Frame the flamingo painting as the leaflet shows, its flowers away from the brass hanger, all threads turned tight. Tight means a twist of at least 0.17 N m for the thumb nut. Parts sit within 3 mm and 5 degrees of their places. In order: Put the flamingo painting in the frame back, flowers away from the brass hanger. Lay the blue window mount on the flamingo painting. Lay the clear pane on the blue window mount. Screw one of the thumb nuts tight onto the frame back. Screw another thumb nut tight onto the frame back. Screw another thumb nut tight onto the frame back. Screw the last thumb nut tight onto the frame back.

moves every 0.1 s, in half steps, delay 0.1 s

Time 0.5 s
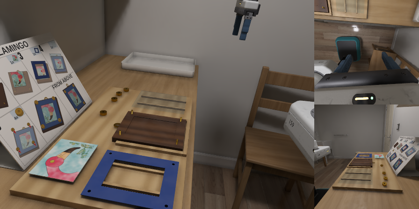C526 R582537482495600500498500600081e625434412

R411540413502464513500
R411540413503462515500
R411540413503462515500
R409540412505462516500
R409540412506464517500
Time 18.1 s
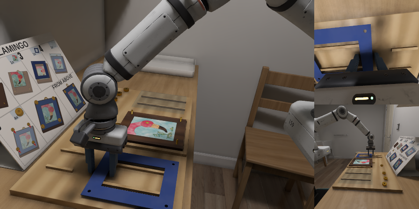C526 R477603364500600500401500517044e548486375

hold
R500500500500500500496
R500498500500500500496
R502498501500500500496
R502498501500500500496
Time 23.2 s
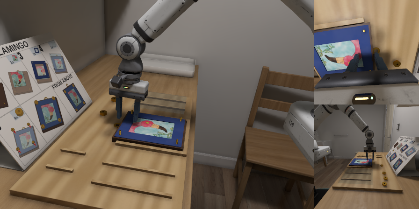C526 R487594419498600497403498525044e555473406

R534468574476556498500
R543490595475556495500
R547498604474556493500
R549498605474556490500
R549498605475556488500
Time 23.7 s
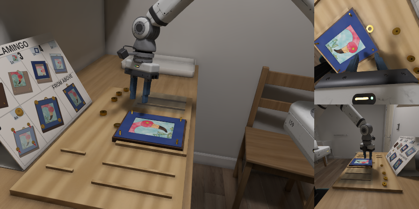C526 R495586437495598479425510565044e563469421

R547498604474556485500
R548500603473554483500
R550500604474552481500
R550500604472552480500
R547504600473552478500
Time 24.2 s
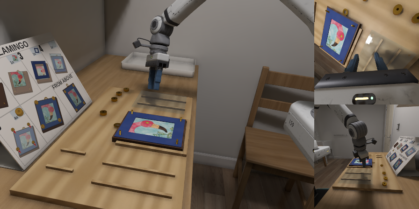C526 R507586463492591460466536587044e569476441

R545516596473550475500
R538526583476542477500
R530528565481532480500
R520520539489520487500
R509510517496510495500
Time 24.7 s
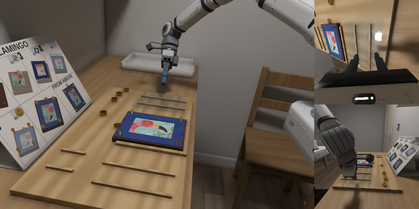C526 R517589485490582444508557582044e575491459

hold
R500498500500500500500
hold
hold
R497514494500500500516
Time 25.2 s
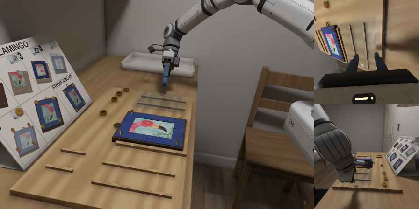C526 R518591487490581443513558580044e575494461

R495528488
R495536484
R495532484
R497522480
R496508475
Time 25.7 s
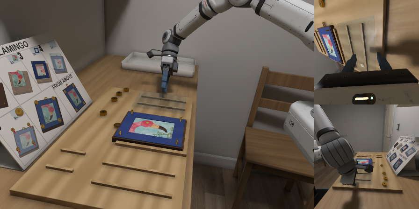C526 R517597485490581442514558580060e573496461

R496498470502500501500
R494494467
R494490467500500500500
R494488469497500501500
R497490480487500502500
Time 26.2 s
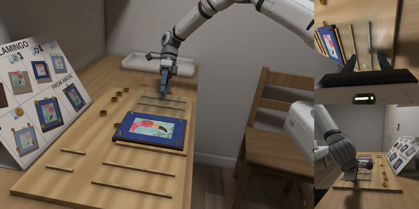C526 R516597477489581443513558580060e572492457

R499490493479500504500
R501488498472500505500
R499488497469500506500
R498486495468500505500
R498486495470500504500
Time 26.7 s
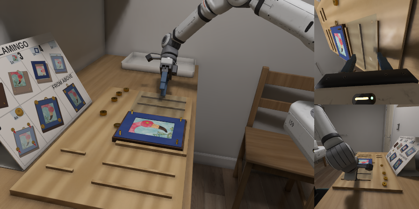C526 R516594475487570430511572569060e572497461

R500478488479500504500
R499472481
R497466477497500501500
R496468479
R496468479
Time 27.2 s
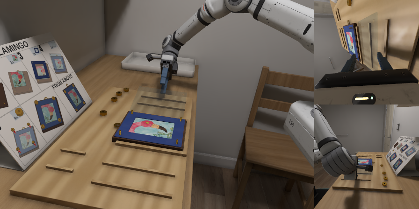C526 R515588472485558420509581558060e573500462

R496470482
R498480487
hold
hold
hold
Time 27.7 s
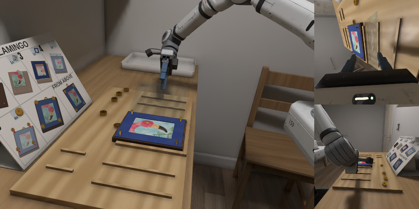C526 R514583468485558420509581558060e573494459

R502498501500500500460
R502498501500500500460
R500498500500500500460
R500500500500500500460
R500500500500500500460
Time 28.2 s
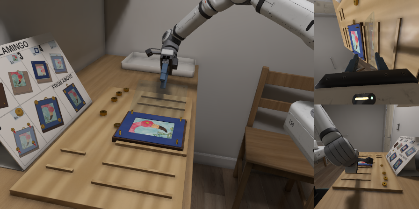C526 R515583468485558420509581558041e573494459

R500500500500500500463
hold
hold
hold
hold
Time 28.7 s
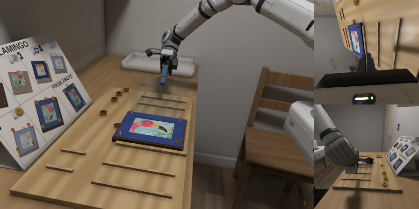C526 R514583468485558420509581558003e573494459

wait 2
R501480503
R501456503
R499430493497500501500
R499428474492500502500
R491462435482500504500
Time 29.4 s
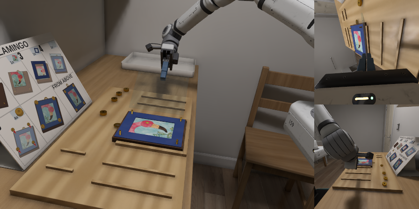C526 R515575468485558420509581557002e574490458

R489508397472500505500
R485538375466500504500
R484544374465500506500
R485544379467500506500
R485544391469500506500
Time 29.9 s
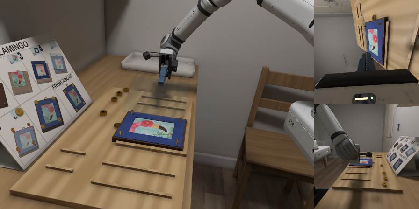C526 R511576444483539409506592538002e569488452

R491544426479500504500
R495544463487500502500
R500528488
R501512498
hold
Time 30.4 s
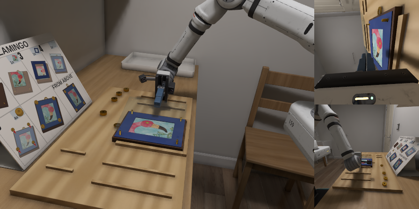C526 R509586428482523404503597523002e562498450

R502500501
hold
R500502500
R500504500
R500508500
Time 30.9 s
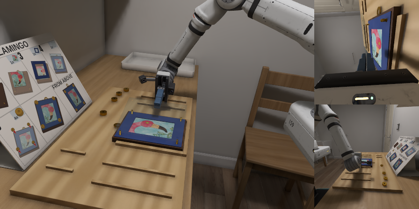C526 R509586428482523404503597523002e562498450

R500510500
R501510498
R500512500
R500510500
R500506500
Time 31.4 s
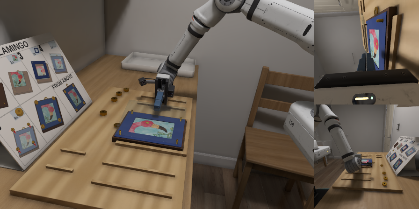C526 R509589428482523404503597523002e561500450

hold
hold
R500500500500500500539
hold
hold
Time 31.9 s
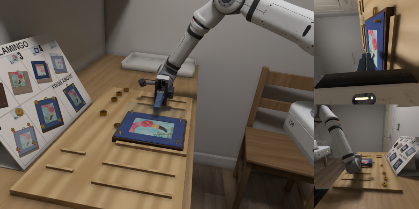C526 R509590428482524404503597523005e561501450

hold
hold
hold
hold
hold
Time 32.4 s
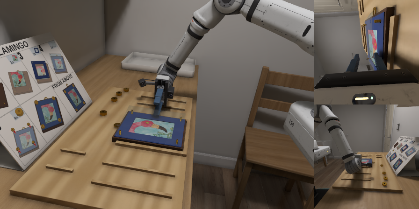C526 R509590428482523404503597523042e561501450

hold
R502502501513500498500
R503504504525500496500
R502504505533500494500
R502506508535500494500
R501508510535500494500
R501506510535500494500
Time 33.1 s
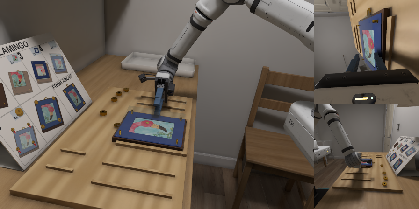C526 R509591429483542411507591542042e563493447

R502506513536500493500
R504504518536500493500
R505490524538500494500
R501476531540498495500
R488472550541490500500
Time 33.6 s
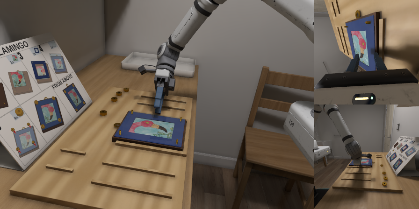C526 R510593432486566426511575565041e565481441

R468478574543480506500
R448490597543470513500
R437498609542462515500
R433504616539458513500
R432506618538456510500
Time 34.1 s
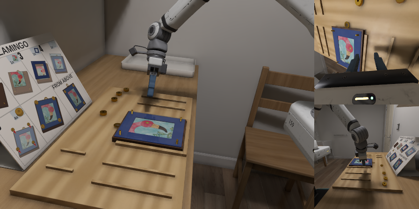C526 R502588452492589455493544589041e565477438

R433506616538454510500
R434506614537454507500
R435512612537454503500
R438522607536456502500
R451530583530464500500
